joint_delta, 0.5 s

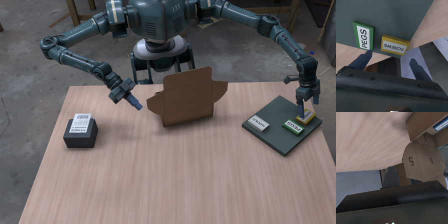R joints 74 72 -81 122 74 -32 11, 494 -187 958, 60 57 -57, -68 73 1, 0. L joints 76 53 -73 51 71 -73 31, 603 529 869, 27 16 -95, -53 85 -1, 104. Torso joints 345. Base. Camera 1448 -195 1896, -69 9 -72, 20 98 -6

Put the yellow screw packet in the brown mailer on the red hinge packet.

R500500500500501500499501 L454495504489500547492493 B500500500
